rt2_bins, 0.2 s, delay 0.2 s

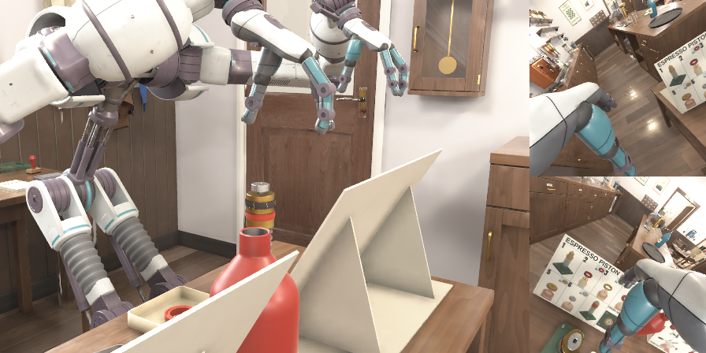R 750 -280 332, -1 0 -100, 100 0 -1, 119, tips 21 -14 152, 30 130 154, 6 130 155. L 687 218 365, -1 0 -100, -100 0 1, 119, tips 22 14 152, 30 -130 154, 6 -130 154. Base. Camera 1177 -997 408, -53 82 -20, 84 55 1

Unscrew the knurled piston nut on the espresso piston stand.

0 128 128 128 128 128 128 0 128 128 128 128 128 128 128 128 128 128 128 128 128 128 128 0 128 128 128 128 128 128 128 128 128 127 127 128
